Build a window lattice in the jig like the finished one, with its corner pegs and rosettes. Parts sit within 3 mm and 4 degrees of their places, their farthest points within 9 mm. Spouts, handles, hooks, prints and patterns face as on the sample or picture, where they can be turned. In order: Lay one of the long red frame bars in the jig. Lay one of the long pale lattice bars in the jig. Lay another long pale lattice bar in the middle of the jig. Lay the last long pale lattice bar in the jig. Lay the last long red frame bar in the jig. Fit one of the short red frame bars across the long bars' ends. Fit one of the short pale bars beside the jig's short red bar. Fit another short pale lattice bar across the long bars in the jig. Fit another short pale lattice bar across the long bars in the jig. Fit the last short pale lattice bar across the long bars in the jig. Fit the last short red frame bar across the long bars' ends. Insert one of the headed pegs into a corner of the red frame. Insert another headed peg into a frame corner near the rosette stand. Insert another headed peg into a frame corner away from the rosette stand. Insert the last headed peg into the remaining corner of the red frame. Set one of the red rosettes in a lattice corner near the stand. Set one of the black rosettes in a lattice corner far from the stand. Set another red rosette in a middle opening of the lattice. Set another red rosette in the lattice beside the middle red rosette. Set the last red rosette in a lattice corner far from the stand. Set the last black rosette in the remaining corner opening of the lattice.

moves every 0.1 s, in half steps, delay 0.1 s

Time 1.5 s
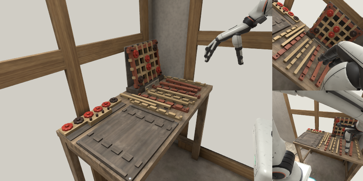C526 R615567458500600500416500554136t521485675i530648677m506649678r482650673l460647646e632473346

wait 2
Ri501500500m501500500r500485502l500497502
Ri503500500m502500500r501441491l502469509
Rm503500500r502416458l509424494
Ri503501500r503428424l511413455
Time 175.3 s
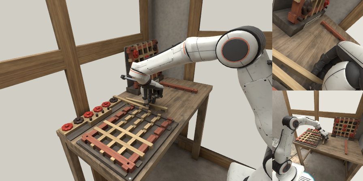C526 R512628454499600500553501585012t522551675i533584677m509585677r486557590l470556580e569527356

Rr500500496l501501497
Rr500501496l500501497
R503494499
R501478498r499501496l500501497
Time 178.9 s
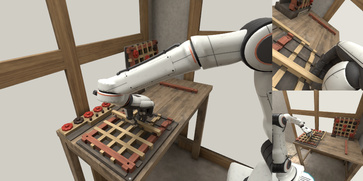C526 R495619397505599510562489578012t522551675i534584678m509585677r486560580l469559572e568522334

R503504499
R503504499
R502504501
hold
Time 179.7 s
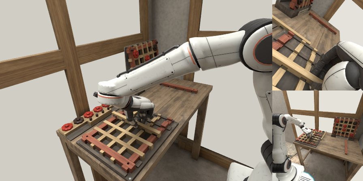C526 R495621398506599512561488578012t522551675i534584678m509585677r486560580l469559572e567522334

R498510496510500492500
R499506497508502495500
R499502497504500498500
R498502496
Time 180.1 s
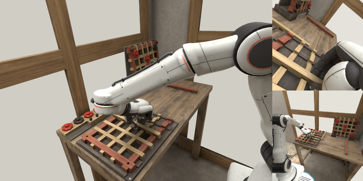C526 R494623397510598517561480577012t522551675i534584678m509585677r486560580l469559572e563524333

R498500496
R498500496
R499500497494500506500
R502500501487500509500
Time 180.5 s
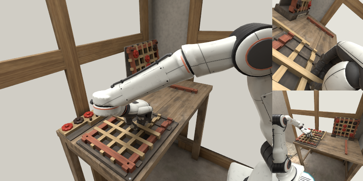C526 R494623397508599514561484577012t522552675i534585678m509585677r486560580l469559572e564524333

R503502502486500510500
R503502502489500510500
R502502501493500507500
hold
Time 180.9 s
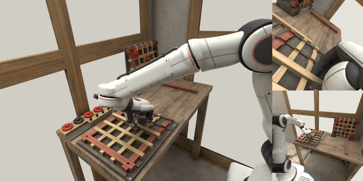C526 R494623397503600508562492578012t522552675i534585678m509585677r486560580l469559572e567522334

hold
R501500498t503526490i497484494r499501499
Rt502520493i498488496m499489496r500501499
Rt501507498i499496499m500496499
Rt500499500i500501500m500501500r500499500
Rt500499500i500501500
Rt500498500i500502500m500502500
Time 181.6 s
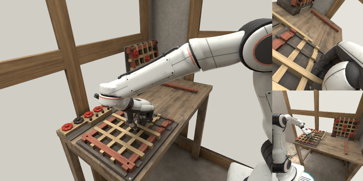C526 R494623397502600508562492578016t522550675i533587678m509587678r486560580l469559572e567522334

Rt500498500i500502500
Rt500498500m500501500
Rm500501499
hold
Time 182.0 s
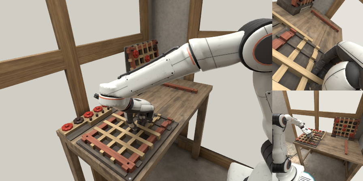C526 R494624396502600508562492578019t522548675i533588678m509589678r486560580l469559572e567522334

Ri500501499
Rr501500500l499500500
Rm500499500
R502496501
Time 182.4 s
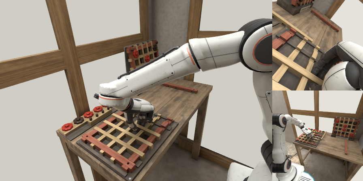C526 R494624396502600508562492578020t522548675i533589677m509589677r487560580l468559572e567522334

R502480501i500499501
R502466501r499500500l501500500
R492468502493498503500t500499500r499500502l501500502
R480482506488498507500t500497501i500501500m500501501r500497504l502498505
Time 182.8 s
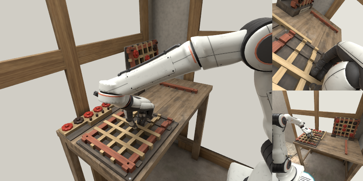C526 R493618397501600506562494579019t522548675i533588678m509588677r486559580l468559573e569521334

R474492507486500507500t500496501i500501500r500498508l501498504
R472498506485500509500l501498507
R475506505487500509500r500500504
R481510504490500508500r500500503l500500504
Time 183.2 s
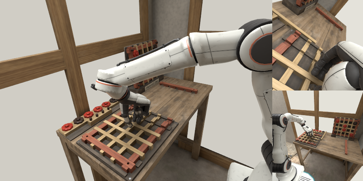C526 R487618398496600497562505579024t522544676i533589678m509589678r486557588l469557579e566523337

R490514501r500500503l500500502
R500516500l500500502
R503520499r500500503
R502526497r500500503l501499502
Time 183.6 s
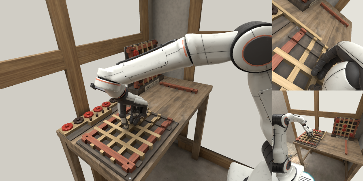C526 R485620398494600494561509578023t522544676i533588677m509589678r486557591l469557583e565523337

R500526496i501503501
Rm500503501
Ri502505502
hold
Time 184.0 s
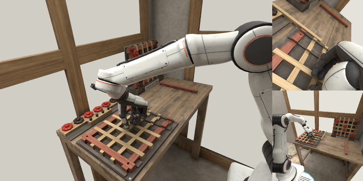C526 R485621398494600495562508578022t522544676i533587677m509588677r486557593l470556584e565524337

R500522496i502506502m500504502
R500504496i502507503m500504502
R500484500t500502500i501504502m500501501
R502468527t500503500i500501501m500499500
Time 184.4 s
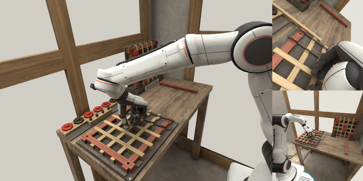C526 R485618398494600494561508578025t522545676i534591679m509590678r486557593l470556584e565524337

R503460559500500500500t501512497i498493497m500493497r499500497l500500498
R504476583501502498500t502521494i498488496m499489496r499500496l501500496
R502492596503502499500t500499500i500498500m500499500r500500501l500500501
R502498604504500498500t500501500i500498500m500500501r500501500l501500500
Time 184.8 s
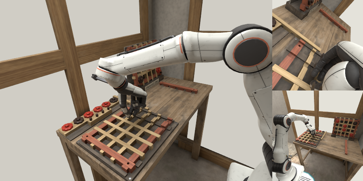C526 R485614415495600495562507578001t523559673i533582676m508582675r486557591l470556582e563526343

R504498602504500498500t498487504i501505502m501505503r500500503l500500503
R504498602506502499500i501502501
R504498602506502499500
R502498601506500499500
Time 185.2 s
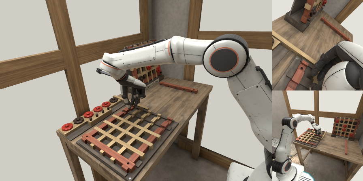C526 R487614440498600497563504578018t521547676i534587678m509587678r486557594l470556585e557534354

R502502601506500499500
R501508591
R501516577506502499500
R500524548
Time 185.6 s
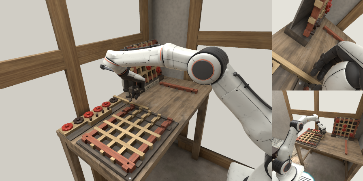C526 R487616458500600498563502577019t521547676i534587678m509587678r486557594l470556585e551545365

R500530519
R501518503
R501506498
hold
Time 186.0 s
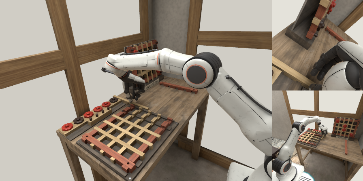C526 R487620460499600500564501577019t521547676i534587678m509587678r486557594l470556585e550546366

R501498498502500501500
hold
hold
R500512500
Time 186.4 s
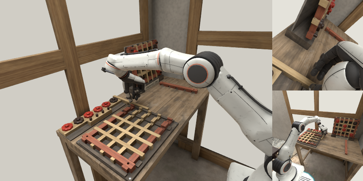C526 R487621461499600500564500577019t521547676i534587678m509587678r486557594l470556585e551546366

R500524500
R503522502
R509510508
R515502514
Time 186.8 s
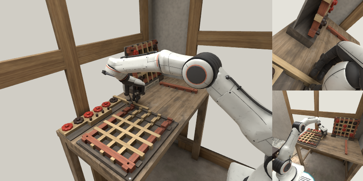C526 R488625461499600500564500577019t521547676i534586678m509587678r486557594l470556585e550547367

R516502515t500497500i500502500m500502500
R512504510
R506506506
R503512502t501499500
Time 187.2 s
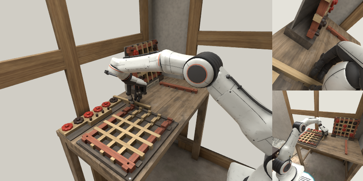C526 R490626464499600500564501577024t521543677i534588678m509589678r486557594l470556585e551547368

R502516501
hold
R501502498t500501500
hold
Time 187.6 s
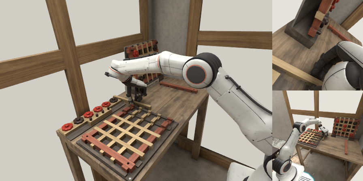C526 R490628464499600500564501577023t522544676i534588678m509589678r486557594l470556585e551547368

Rt500505500i500495500m500494500
hold
Rt500505500i500494500m500494500
Rt500499500i499494500m500499499
Ri500494500
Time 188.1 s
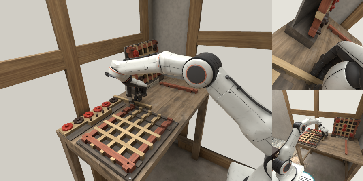C526 R490628464499600500564500577016t522546677i534582678m509584679r486557594l470556585e551547368

Rt500503499i500499499m499497499
Rt501517496i499495498m499492498r500501498l501500498
Rt503529491i497491496m499487495r500500496l501500496
Rt504536486i497485494m499483492r500500496
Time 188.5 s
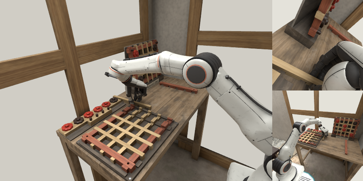C526 R490628464499600500564501577013t521547677i534581678m509583678r486557593l470556584e551547368

Rt504534487i497484494r500500496l501501496
Rm499482491r500500496l501501496
Rr500501496
Rt503533487r500501496l500501497
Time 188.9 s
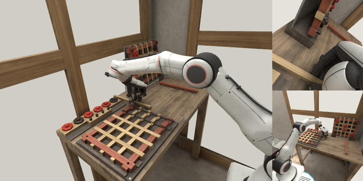C526 R490628464499600500564500577012t522549676i534581678m510583678r486557587l470557578e551547368

Rr500501496l500501497
R503486499
R503468499r499501496l500501497
R501454498
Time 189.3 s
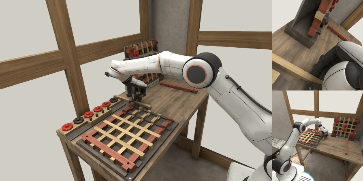C526 R490627464499600500564500577012t522549676i534581678m510583678r486558583l470558575e551547368

R501452498
R501466498r500502499l500501499
hold
hold
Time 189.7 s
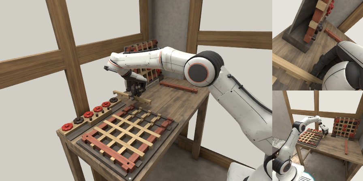C526 R490619464499600500564500577012t522549676i534581678m510583678r486560580l469559573e552546367

Rr499502499
hold
R503488495
R505472489
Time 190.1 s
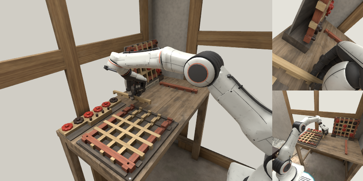C526 R490617463499600500564500577012t522549676i534581678m510583678r485561580l469560573e552546367

R511466469503500499500
R518480438504500498500
R524492414504502498500
R528498404505504496500
